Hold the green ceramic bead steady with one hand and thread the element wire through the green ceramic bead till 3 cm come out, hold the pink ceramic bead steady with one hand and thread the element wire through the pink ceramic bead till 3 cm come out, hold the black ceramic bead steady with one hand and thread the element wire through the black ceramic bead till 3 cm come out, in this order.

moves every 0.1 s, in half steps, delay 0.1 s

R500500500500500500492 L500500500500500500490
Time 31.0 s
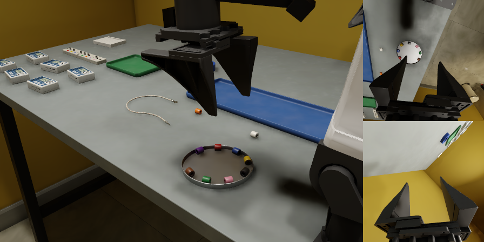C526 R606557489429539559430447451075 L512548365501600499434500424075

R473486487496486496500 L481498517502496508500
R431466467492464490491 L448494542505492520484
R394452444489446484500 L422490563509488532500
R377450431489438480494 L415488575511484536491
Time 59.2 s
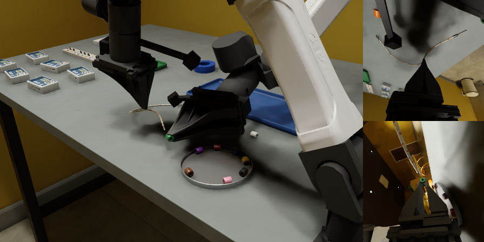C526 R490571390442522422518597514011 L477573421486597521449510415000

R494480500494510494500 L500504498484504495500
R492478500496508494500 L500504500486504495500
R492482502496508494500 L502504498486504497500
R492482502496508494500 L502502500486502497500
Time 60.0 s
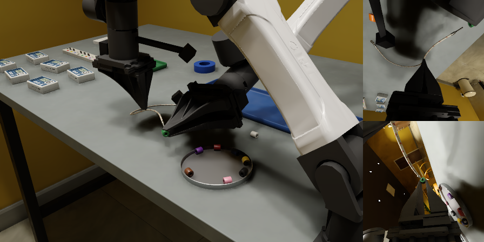C526 R488570392436523427528596507011 L477573421490599506447500415000

R498486498
hold
hold
R498488506498496502500
R499492516496494502500
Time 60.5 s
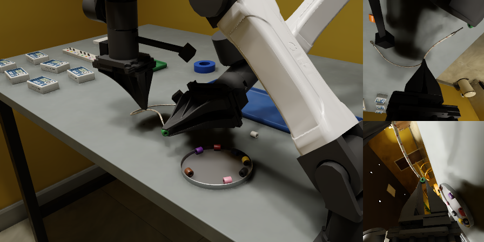C526 R488570392436523427528596506011 L477573421491599506447500415000

R499492514496492502500
R499492514498494502500
hold
hold
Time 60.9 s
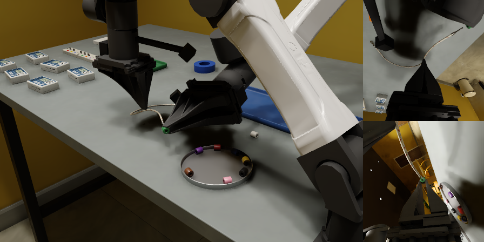C526 R488569394438522424527596505011 L477573421491599506447500415000

hold
R500498500498500500500
R502496496498498498500
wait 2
R496496510498500500500
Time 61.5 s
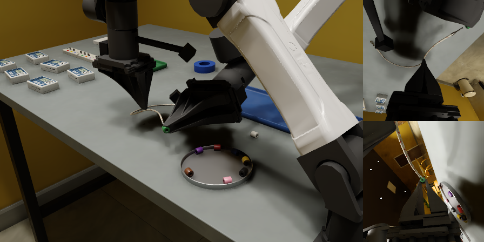C526 R488569394439522424528596505011 L477573421491599506447500415000

R497494516496500498500
R495494518
R495494516496500498500
R497492514
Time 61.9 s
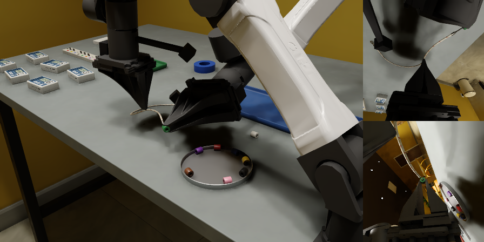C526 R488569396440522423529596504011 L477573421491599506447500415000

R496492512496500500500
hold
R498494504498500500500
hold
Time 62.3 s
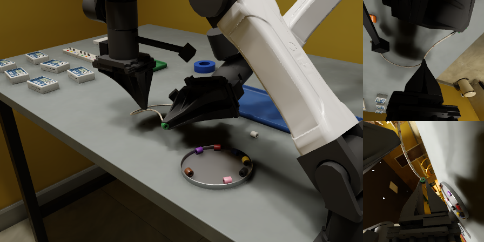C526 R487569398440521423530595502011 L477573421491599506447500415000

hold
L498500496500500500500
L498498490
L502498488500498502500
L503498486
L499496484502494502500
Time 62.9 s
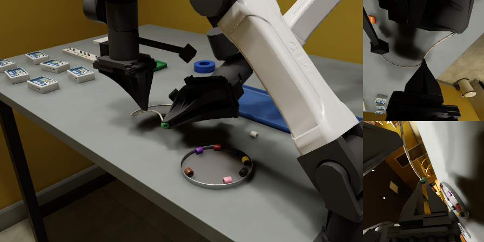C526 R487569398440521423530595502011 L477574420491599505448500415000

L497496482502492502500
L497496480
L499498480
L505498480500500500500
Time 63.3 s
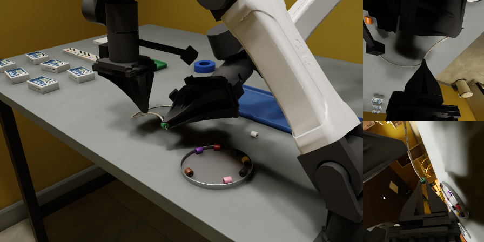C526 R487569398440521423530595502011 L477574417490599506450500413000

L509500480502504500500
L513500481502512500500
L517500481502520500500
L517498481502526500500
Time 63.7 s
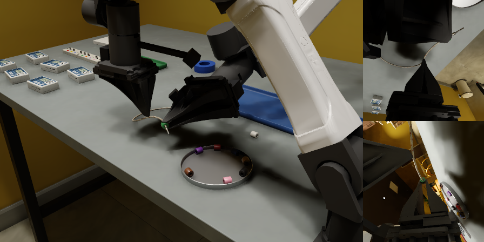C526 R487569398440521423530595502011 L479574414491599506448500414000

L517498479500528502500
L517500479500532502500
L517500481502534500500
L519498479502534500500
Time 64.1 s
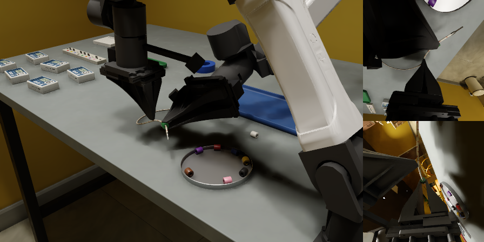C526 R487569398440521423530595502011 L482574411492599507435500424000

L519498481502536500500
L517498477500536502500
L515500479500534502500
L513500481502526500500
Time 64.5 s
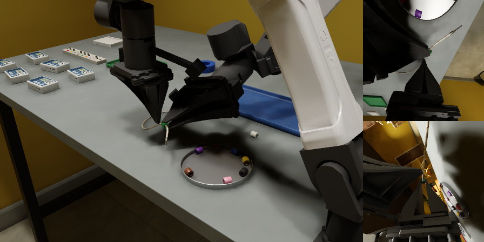C526 R487569398440521423530595502011 L484574407493599509421500439000

L511500486502518500500
R498496504 L510500492500512500500
L508500490
hold
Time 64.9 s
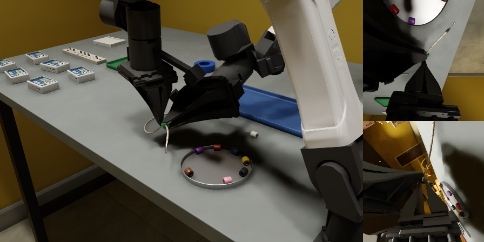C526 R487569398440521423530595502011 L486574405493599511414500449000

hold
hold
hold
hold
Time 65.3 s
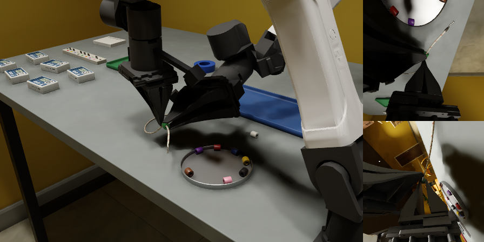C526 R488569398441521422530595502011 L486574405493599511414500450000

hold
hold
hold
hold
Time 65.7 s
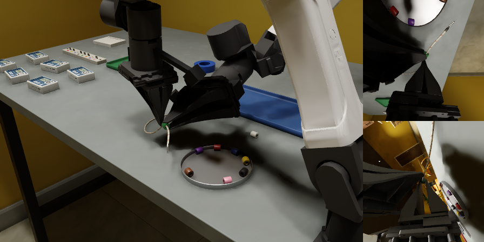C526 R488569398441521422530595502011 L486574405493599511414500450000

hold
hold
R498496502500502500506 L506500496
R500496498500500500512 L504500496498500498500
hold
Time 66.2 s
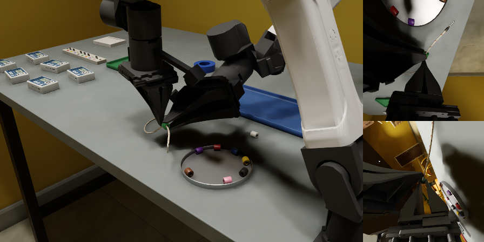C526 R488569397441521422530595503017 L486574405493599511413500450000

R498494504
R502490508
R507488516500500502500
R513486518
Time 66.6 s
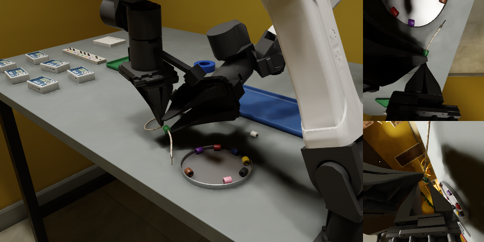C526 R488569398441521422530595502023 L486574405494599511414500450000

R515482523 L500500498
R521472531 L494500498498494498500
R527464533498502498500 L486500499496488500500
R527462515489510480500 L480500501496486500500
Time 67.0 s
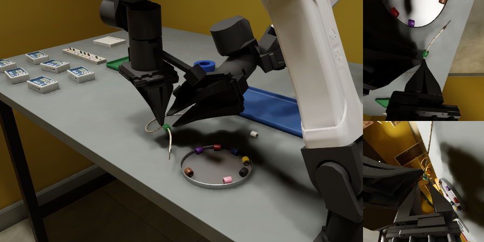C526 R490567401441521422531595503023 L486574404494599510414500449000

R522466489478518461503 L476498503498484500500
R519476481472526445500 L476498505500484500500
R525486473470528439500 L478498505500484500500
R531486469469530437500 L478498505498486500500
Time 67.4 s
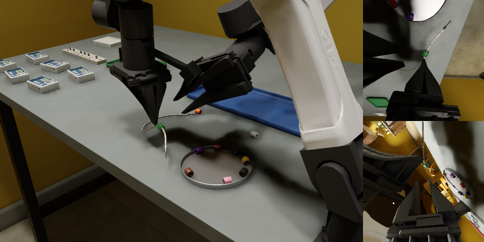C526 R494562401439525425547588490026 L482574405493599509419499442000

R537480469468532439500 L480498505498486500500
R541474468468534441500 L480498505500486500500
R543472468468536443503 L482498503500486500500
R541478466470538445500 L486500503
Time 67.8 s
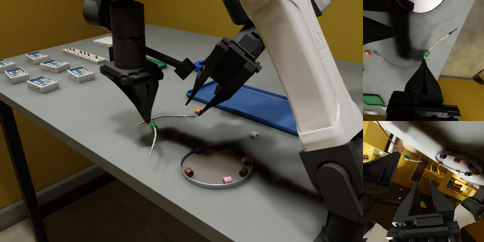C526 R500561396437536431572560465026 L479574406492599508424499435000

R539490462470540445500 L490500500498494500500
R534510457470542445500 L494500500
R528524453470544445500
R522532447470546447500 L496500498500498500500
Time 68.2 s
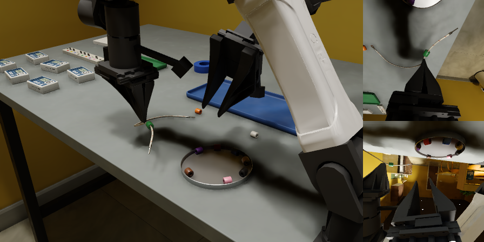C526 R507561390435546439575525439029 L477573406492599508426499432000

R516538443470548449500
R518544443472550451500
R518546445474550453500
R518544447476548457500
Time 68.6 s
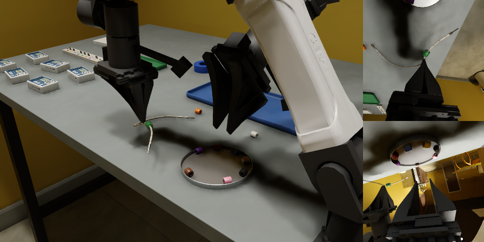C526 R511566381435556448557491419029 L477573406492599508427499432000

R514536449477546463500
R510526460483536473500
R507516472489524482500
R505508484
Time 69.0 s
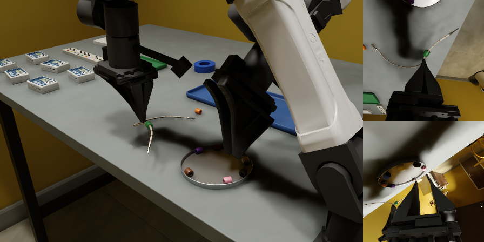C526 R513572373436564458529469409029 L477573406492599508427499432000

hold
hold
hold
hold
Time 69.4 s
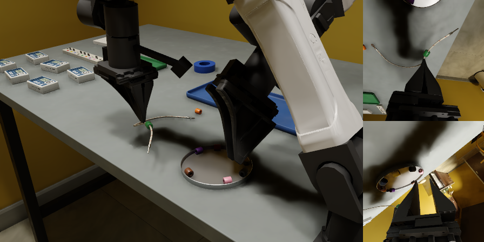C526 R514573371436565459524467409029 L477573406492599508427499432000

hold
hold
hold
hold
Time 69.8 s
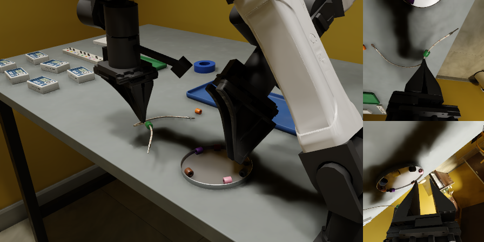C526 R514573371436565459524467409029 L477573406492599508427499432000

hold
hold
hold
hold
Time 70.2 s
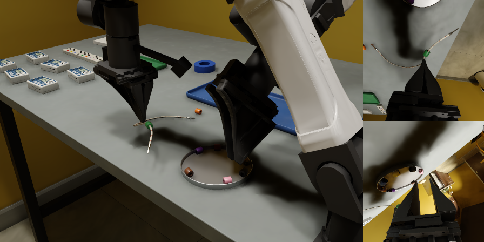C526 R514573371436565459524467409029 L477573406492599508427499432000

hold
hold
hold
hold
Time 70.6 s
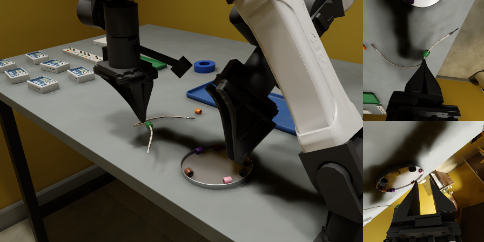C526 R514573371436565459524467409029 L477573406492599508427499432000

hold
hold
hold
hold
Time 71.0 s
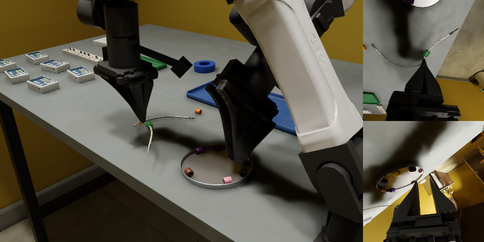C526 R514573371436565459524467409029 L477573406492599508427499432000

hold
hold
hold
hold
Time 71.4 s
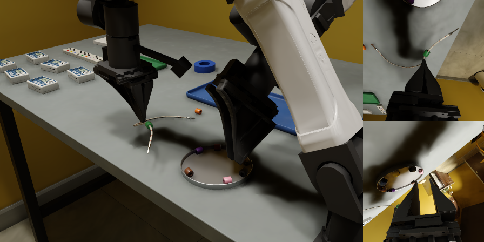C526 R514573371436565459524467409029 L477573406492599508427499432000

hold
hold
hold
hold
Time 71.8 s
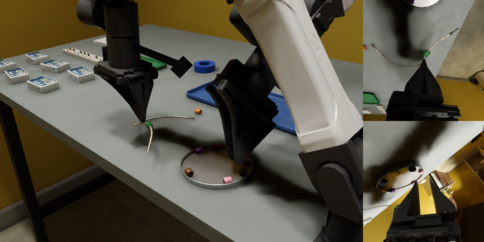C526 R514573371436565459524466409029 L477573406492599508427499432000

hold
hold
hold
hold
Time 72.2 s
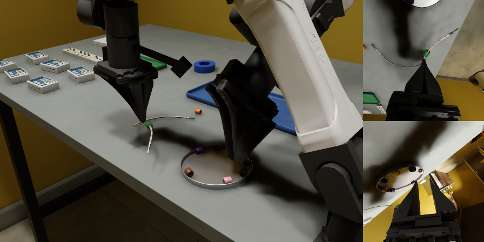C526 R514573371436565459524466409029 L477573406492599508427499432000

hold
hold
hold
hold
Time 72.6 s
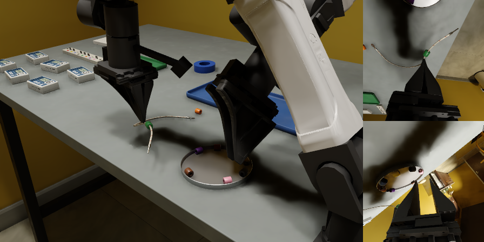C526 R514573371436565459524466409029 L477573406492599508427499432000

hold
hold
hold
hold
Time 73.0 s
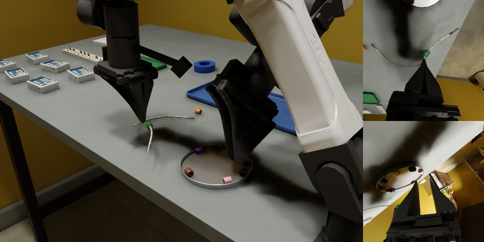C526 R514573371436565459524466409029 L477573406492599508427499432000

hold
hold
hold
hold
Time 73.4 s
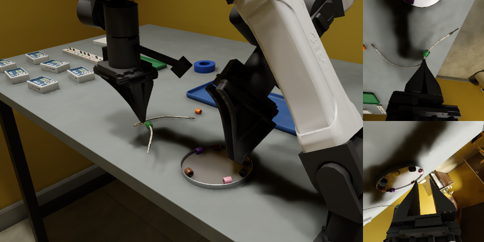C526 R514573371436565459524466409029 L477573406492599508427499432000

hold
hold
hold
hold
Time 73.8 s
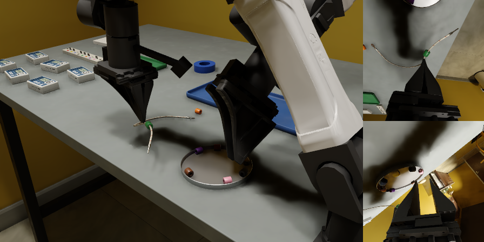C526 R514573371436565459524466409029 L477573406492599508427499432000

hold
hold
hold
hold
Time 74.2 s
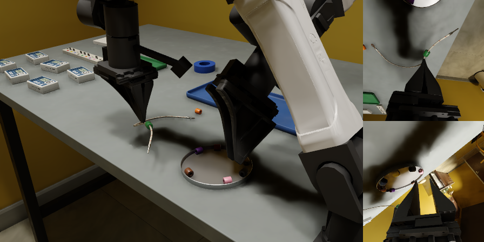C526 R514573371436565459524466409029 L477573406492599508427499432000

hold
hold
hold
hold
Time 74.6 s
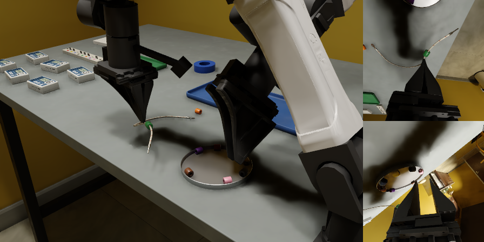C526 R514573371436565459524466409029 L477573406492599508427499432000

hold
hold
hold
hold
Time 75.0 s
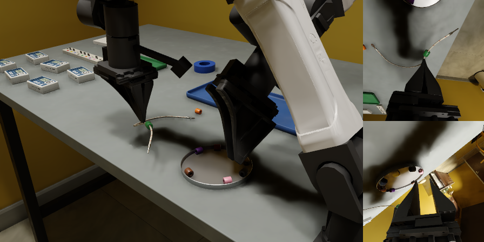C526 R514573371436565459524466409029 L477573406492599508427499432000

hold
hold
hold
hold
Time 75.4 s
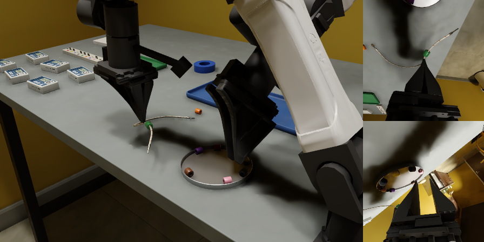C526 R514573371436565459524466409029 L477573406492599508427499432000

hold
hold
hold
hold
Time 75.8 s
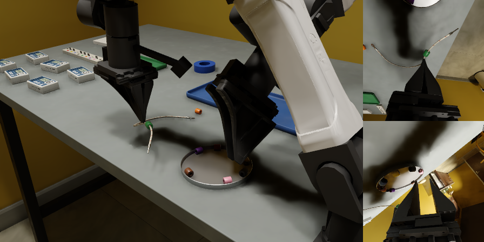C526 R514573371436565459524466409029 L477573406492599508427499432000

hold
hold
hold
hold
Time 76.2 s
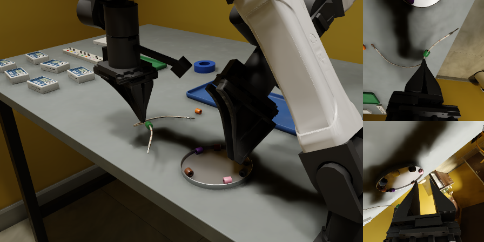C526 R514573371436565459524466409029 L477573406492599508427499432000

hold
hold
hold
hold
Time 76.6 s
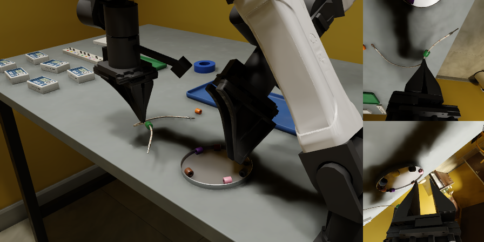C526 R514573371436565459524466409029 L477573406492599508427499432000

hold
hold
hold
hold
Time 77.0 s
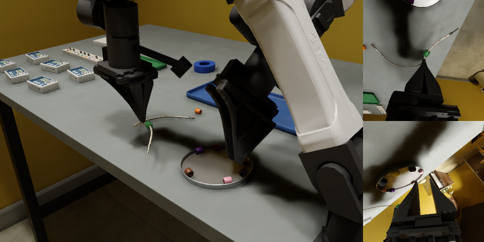C526 R514573371436565459524466409029 L477573406492599508427499432000

hold
hold
hold
R488516494
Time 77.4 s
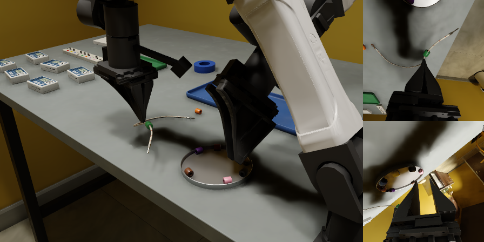C526 R514573371436565459524466409029 L477573406492599508427499432000

R478528493498500500500
R478534489498500500500
R486536493
R490534498500500498500
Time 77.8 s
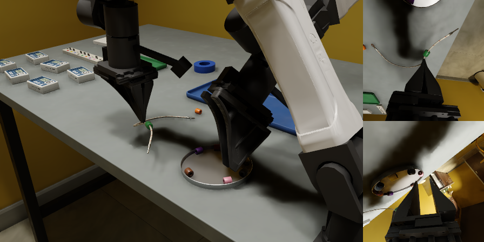C526 R511576370436565459524466409029 L477573406492599508427499432000

R496532500500500498500
R496522502
R500522502
hold
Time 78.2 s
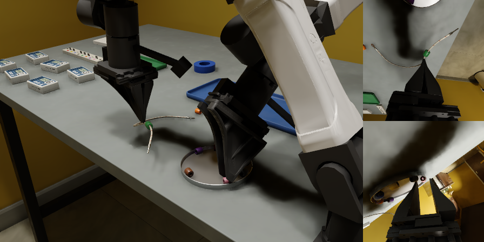C526 R510579370436565459524466409029 L477573406492599508427499432000

hold
R504524508
R506524506502500494497
hold
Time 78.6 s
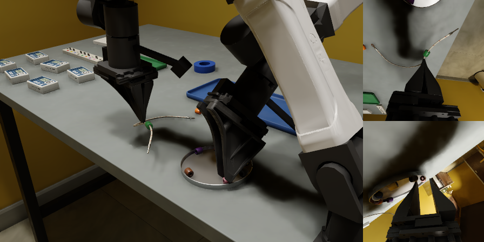C526 R510579369435564458524466409029 L477573406492599508427499432000

R506524504504500494497
hold
R504522508502502494497
hold
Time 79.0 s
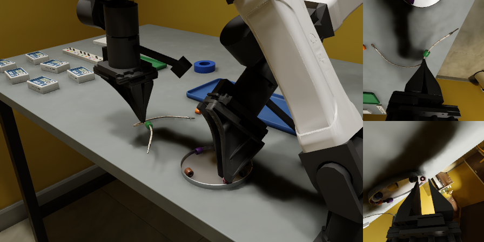C526 R510580369436564458525466409024 L477573406492599508427499432000

R506522506504500494497
R506522506
R506520506504500496497
hold
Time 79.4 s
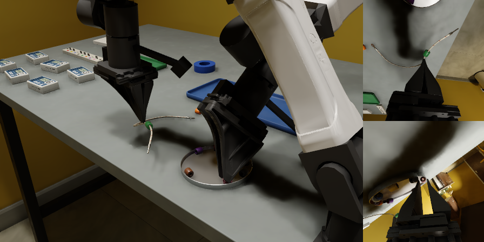C526 R510580369436564458524465409018 L477573406492599508427499432000

R504520508502502496497
hold
R504520508504500496497
hold
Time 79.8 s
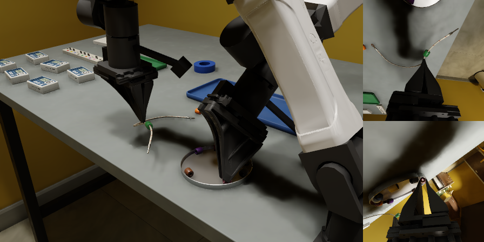C526 R510580369435564458524465409012 L477573406492599508427499432000

hold
hold
hold
hold
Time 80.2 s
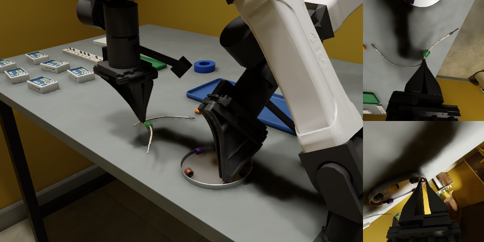C526 R510580369436564458524465409011 L477573406492599508427499432000

hold
R506484508500500498500 L500500498
R506452510500500500500 L502500498
R511440516502494504500
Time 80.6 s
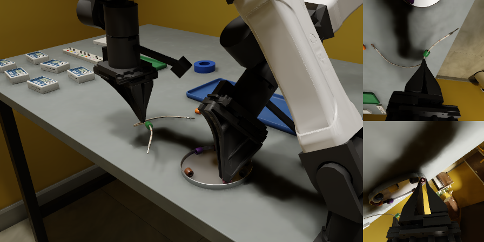C526 R510580370436564458524465409011 L477573406492599508427499432000

R509440522506486510500
R503444528515472521500
R499452532523458533500
R495464536530450541500
